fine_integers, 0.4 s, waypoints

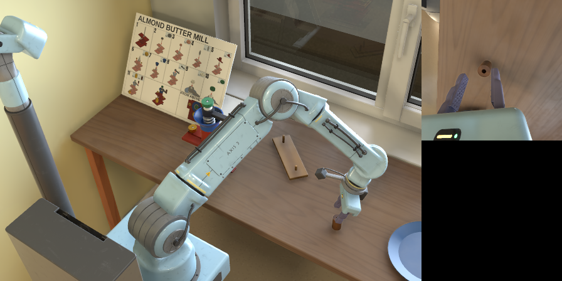R 502 -262 74, -17 30 -94, 87 50 0, 45. Camera -475 -620 1295, 56 46 -68, 58 -81 -7
50185,-26247,7351,-14147,-24480,-2482,4456

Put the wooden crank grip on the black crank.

49770,-26509,3511,-14069,-24519,-2513,4552
